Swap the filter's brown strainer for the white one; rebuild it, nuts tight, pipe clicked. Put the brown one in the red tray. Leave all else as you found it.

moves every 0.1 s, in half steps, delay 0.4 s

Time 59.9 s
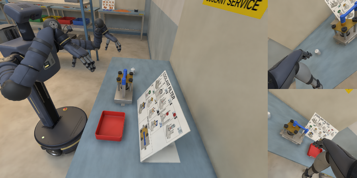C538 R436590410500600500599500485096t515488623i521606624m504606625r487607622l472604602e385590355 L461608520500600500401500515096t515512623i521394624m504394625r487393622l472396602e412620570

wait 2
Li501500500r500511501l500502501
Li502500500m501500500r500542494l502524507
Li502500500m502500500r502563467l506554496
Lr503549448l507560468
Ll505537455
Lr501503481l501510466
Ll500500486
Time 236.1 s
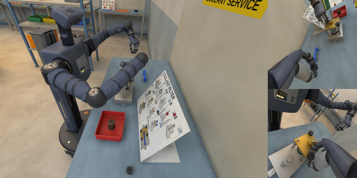C538 R503624435500600500464500593025t515525625i524565626m506566626r490540566l478539560e465599358 L505613529500600500440500580023t515472624i524434625m506435625r490457556l478458551e435596594

R499500501501598499500i498489497m499492497r500500497l501501497
R499500501500596500500t504517495r500500497
R499500501500594500500i498490497r500500497l500500498e493454501
R499500501500594500500t505517495m500493498r500500497l500500498e510462518
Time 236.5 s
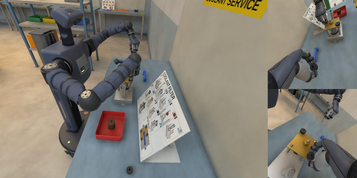C538 R503624435500600499513501599022t514528624i524565626m507565625r490540564l479539557e458597350 L505613529500600500441500580023t515472624i524434625m506435625r490457556l478458551e435596594

R499498501500598500500
R500500503500604500500
R500500503499608499500r500501498l500501499
R500498503497610500500e548454588
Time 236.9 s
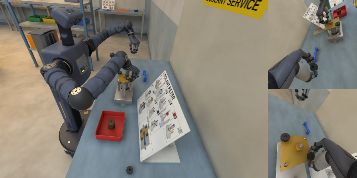C538 R503624435500600499575501566022t513528624i524564625m506564625r490540560l479539554e453589346 L505613529500600500440500580023t515472624i524434625m506435625r490457556l478458551e435596594

R500500503499612501500e534426599
R500500503499612501500r499501499l500501499e514398610
R500498503497612500500e500394616
R501498501497614500500e496418615
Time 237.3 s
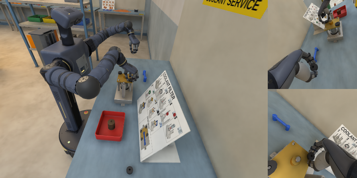C538 R503624435500600501600500495022t514527624i524564625m506564625r490540558l479540553e460581356 L505612529500600500441500580023t515472624i524434625m506435625r490457556l478458551e435596594

R501500501499614501500t506517495r500502499e494442607
R501500501499612501500e492460599
R501498501499610501500e499482581
R501498501500598500500
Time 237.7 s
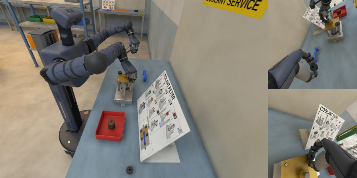C538 R503624435500600501564500423022t514527624i524564625m506564625r490541556l478541551e464562378 L505612529500600500441500580023t515472624i524434625m506435625r490457556l478458551e435596594

R501500501501584501500e506504540
R501500499500572503500e483476562
R503498500501546501500e479472552
hold
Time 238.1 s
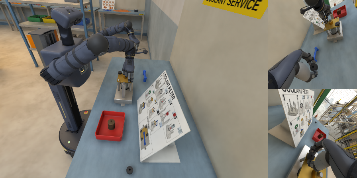C538 R502624435501600499486500401022t514527624i524564625m506564625r490543556l478541551e463554398 L505613529500600500440500580023t515472624i524434625m506435625r490457556l478458551e435596594

hold
R503498500
Rt504513497i499492498m500495498
Rt501505499i500497499m500498499
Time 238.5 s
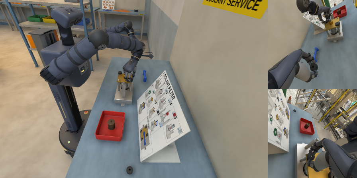C538 R502624435500600499438500421022t515527624i524564625m506564625r490543556l478541551e461551408 L504613529500600500440500580023t515472624i524434625m506435625r490457556l478458551e435596594

R503498500500492500500t500499500i500501500m500501500
R501500499500454500500t500498500i500502500m500502500e506508472
R500500500501414501500t501497500i500503500m500503500e514518441
R500500500501394501500t500496500i500504500m500504500
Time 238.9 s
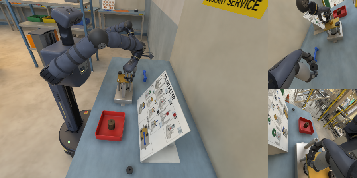C538 R502624435500600500438500421022t514527624i524564625m506564625r490543556l478541551e461551409 L505613529500600500440500580023t515472624i524434625m506435625r490457556l478458551e435596594

R500498500500390500500t500495500i500506500m500507500r500498504l500500503
R499498501500388500500t500497500r500499504l500499503e483488438 Lt502489498i499507498
R500498503500390500500i499503500r500498507l501498506
R500500500500390500500
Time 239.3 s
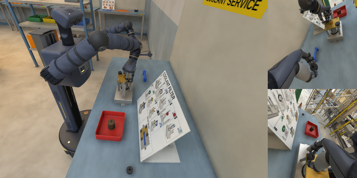C538 R503624435500600500477500403028t515524624i524567626m506567625r490543556l478541551e462552399 L505613529500600500440500580023t515472624i524434625m506435625r490457556l478458551e435596594

R500500497500390500500r500500503l500500503
R499500499500390500500r500500502l500500502
R500500500500390500500r500500502e467530394
R500500500501390501500 Lt500488497m500504499
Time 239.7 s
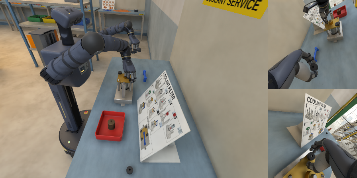C538 R503624435500600500548500413038t514521624i524573626m506573625r490541560l478540555e459550388 L505613529500600500440500580023t516473625i524434625m506436625r490457556l478458551e435596594

R500500497501392501500r500500501e467554402
R501502496503402500500l500500501
R501500499503410500500
R501500499501416501500
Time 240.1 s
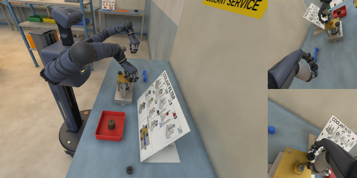C538 R503624435500600499597500478038t514520624i523573626m506574625r490541565l478539559e453554367 L505613529500600500440500580023t516473625i524434625m506436625r490457556l478458551e435596594

R503500500501418501500
R503502500501418501500e524590482
R503502500501412501500e542618497
R501504499501404501500e550612518
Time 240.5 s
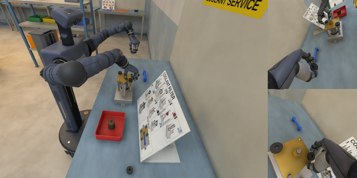C538 R502624435500600499586500551038t514520624i523573626m506574625r490541566l478539560e448566350 L505613529500600500440500580023t516473625i524434625m506436625r490457556l478458551e435596594

R501502499500398500500t501505500i500494500m500495500
R500500500500394500500
R497498503500414500500i500494500m500495500
R499500501499456501500t500503500i500494500m500495500
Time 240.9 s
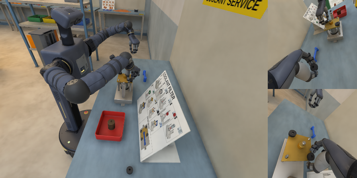C538 R503624435500600499539501592038t514520624i523573626m506574625r490541566l478539560e453585346 L505613529500600500440500580023t516473625i524434625m506435625r490457556l478458551e435596594

R500500500t500503500i500494500m501495500 Lt499488497i499506498m500505498
Rt500499500i500499500m501495500
R500500500500526500500m500495500
R501502499500570500500t500506499i500494499m500497499l501500499e463484452
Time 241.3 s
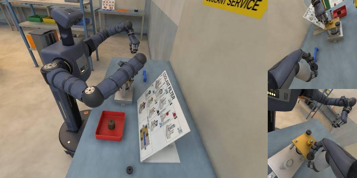C538 R503624435500600500465500594028t515525624i523566626m506568625r490541566l478539560e464596357 L505613529500600500440500580023t516473625i524434625m506435625r490457556l478458551e435596594

R500500497499598499500t501514497i499491498m499497498r500500497l501500497
R497500497500602500500t502519495i499489496m499494496e449462446
R499500499501598499500i498489496m499492496r500500497l501500497e458446466
R499498499501594499500t505516496r500500497l501500498
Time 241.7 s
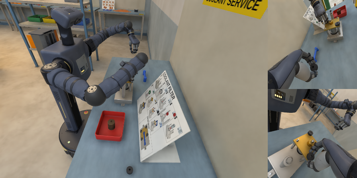C538 R503624436500600500471500596026t515524624i524565626m507564626r490541566l478539560e463596357 L505613529500600500440500580023t515473625i524434625m506435625r490457556l478458551e435596594

R497498500501590499500l500500498
R499498501501590499500i498489497m500494498r500500497l500500498
R499498501500592500500e516464530
R497498503499596499500t506516496r500501497l500501498e535484544
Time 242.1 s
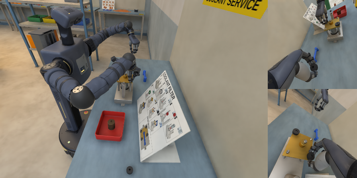C538 R503624435500600499542501591022t513527624i525564626m506563625r490541563l479539557e453587346 L505613529500600500440500580023t515473625i524434625m506435625r490457556l478458551e435595594

R497498503499604499500
R500498503499592499500
R500498503499552499500t508516496r499501498l500501498
Lt502488497
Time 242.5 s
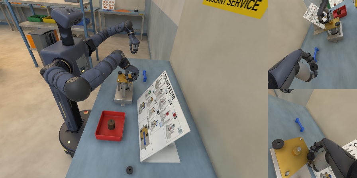C538 R503624435499600500590501545022t513527624i525564626m505563625r490540559l479539554e452578348 L505613529500600500440500580023t515473625i524434625m506435625r490457556l478458551e435596594

Rt509517495m500492497r500501499
hold
Rt506510498i498494498m500495498r500501500 L497500492
Rt500502500i500499500m500499500r499500500 L499500470
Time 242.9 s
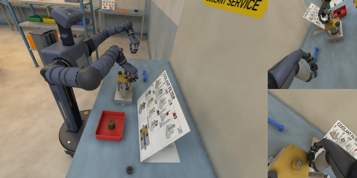C538 R503624435500600500599500487021t512527624i525563626m505564625r490541557l479541552e460574359 L505613529500600500440500580023t515473625i524434625m506435625r490457556l478458551e435596594

Rt500499500i500501500m500501500 L499500442
Rt500498500i500503500m500502500 L499498417
R499492499t500497500i500504500m500504500 L499498402
R500472500t501494500i500508500m500506500r500499501l500499501 L497500398e564470467
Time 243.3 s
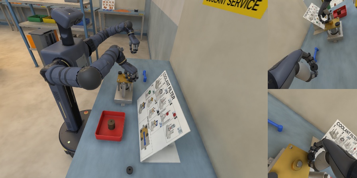C538 R503624435500600500599500486022t512527624i525563626m506564625r490542556l478541551e460574359 L505613528500600500440500580023t516473625i524434625m506436625r490457556l478458551e436596594

R500454494t502495500i499508500m500506500r501499504l500499503 L496500397e564464462
R499452479500496500500t502498500 L496498397t500486497m500506498e566462453
R500458458500490500500t502500500i499502500r500499507l501499505 L497498395t500485496i499508498m500507497
R501468434500488500500m501501500 L499500394t500488497i499506499m500505498
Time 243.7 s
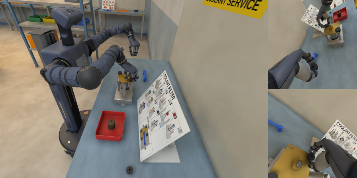C538 R503624435500600500599500486027t512524624i525566626m506567625r489542556l478541551e460574359 L504612512500600500441499580023t516473625i524434625m506436625r490457556l478458551e445592590

R501480414500486500500r500500504l500500503 L499500394
R503494404500486500500r500500502l500500502e432528424 L497500395e562466429
R501506400500486500500e426534426 L496502402e552466428
R500516398500486500500r500500501l501500501e425542431 L497506415t500487497i499507498m500506498e544476434
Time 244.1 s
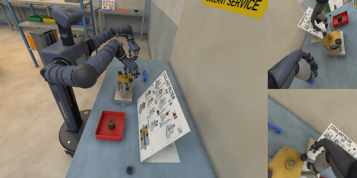C538 R503614431500600499599500489038t514520624i524574626m506573625r490541561l478540555e456571355 L504612489499600500440499580022t516472625i524434625m506436625r490457556l478458551e460584580

R501526400500484500500l501500501e425546439 L499512434t500488497e534488446
R504528400500484500500 L499522459t500489497i499506498e521498467
R503528398500484500500 L500526480
R501528400500484500500 L500524494
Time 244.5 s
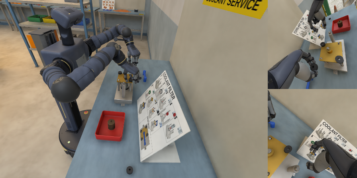C538 R503612411500600500600500499038t515520624i524574626m507573625r490540565l478539558e442577340 L503613467499600500441499580023t516472625i523434625m506435625r490457556l478458551e474577565

R501528400500486500500 L499518499
R501530400500486500500 L499510501
R503528398500484500500
R503528398500484500500
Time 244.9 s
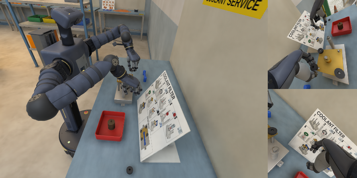C538 R504618388500600500599500511038t515520624i524574626m507573625r490540566l479539559e425587328 L503617456499600500440499580023t515473625i523434625m506436625r490457556l478458551e479576556

R503528398499484499500
R503530398497484500500
R501530400499484501500e482502499
R501528400500484500500
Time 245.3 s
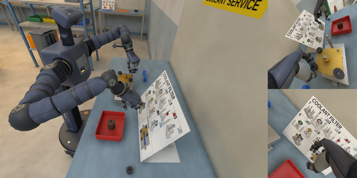C538 R504624366500600500597500523038t515520624i524574626m507573625r490540566l479539559e412594323 L503619456500600500440500580023t515473625i523434625m506436625r490457556l478458551e480577556

R503526398499484499500
R503530398500484500500
R503530401500484500500
R503532404499484499500
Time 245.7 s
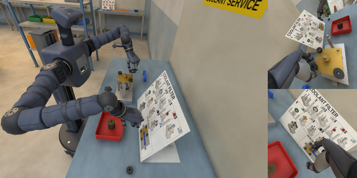C538 R505631341500600500593500536038t515520624i524574626m507573625r490540566l479539559e406597322 L503619456500600500441500580023t515473625i523434625m506436625r490457556l478458551e480577556

R503538415497486500500
R500548438497488500500
R500550460499490499500
R500542480500494500500
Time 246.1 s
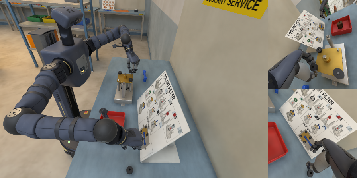C538 R505637322500600501589500545038t515520624i524574626m507573625r490540566l479539559e408598322 L503619456500600500441500580023t515473625i523434625m506436625r490457556l478458551e480577556

R501530493499496501500
hold
R499502501
hold
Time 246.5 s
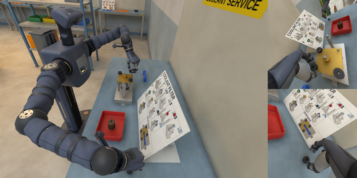C538 R506647307500600500585500553038t515520624i524574626m507573625r490540566l479539559e415601324 L503619456500600500441500580023t515473625i523434625m506436625r490457556l478458551e480577556

hold
hold
R500514500 L501506499
R499528501 L503514500
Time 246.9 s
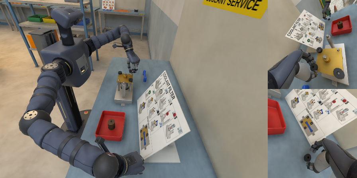C538 R506651306500600500583500555038t515520624i524574626m507573625r490540566l479539559e417602324 L503619456500600500441500580023t515473625i523434625m506436625r490457556l478458551e480577556

R499530501 L503516500
R497522500t500504501i500494500m500495500 L500514500500506500500
R500512500t500505501i500493500 L500508500500538500500
Rt500505500i500493500m500494500 L500502500500570500500
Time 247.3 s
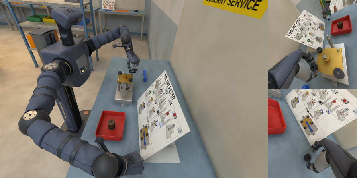C538 R506652306500600500584500555038t515520624i524574626m507573625r490540566l479539559e416602324 L503620456500600500441500580023t515473625i523434625m506436625r490457556l478458551e480577556

Rt500506500i500493500m500494500 L500500500500588500500t500487496e521570493
Rt500506500i500493500m500494500 L500500500499596499500t500486496i499507498e531582472
Rt500501499i500498499m500494499 L499502501500602500500
Rt501507498i499496499m500498499 L499500501500608500500t500484496i499508498m500507497
